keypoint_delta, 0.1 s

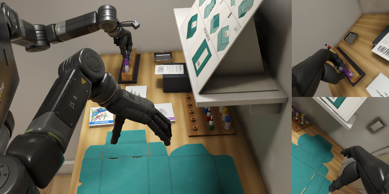R -40 545 681, 0 100 0, 100 0 9, 96, tips 15 -12 123, 21 106 124, 4 106 125, -13 107 122, -28 104 102. L -116 679 1395, 0 100 1, -31 1 -95, 10, tips 15 -34 124, 24 -59 125, 6 -59 125, -10 -42 59, -22 -41 54. Base. Camera 807, -3 54 84, 100 5 0

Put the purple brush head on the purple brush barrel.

R501500500499500500499500500 L500502501499499510502500487t501484495i499507498m500507497r500500500l500500501 B500500500
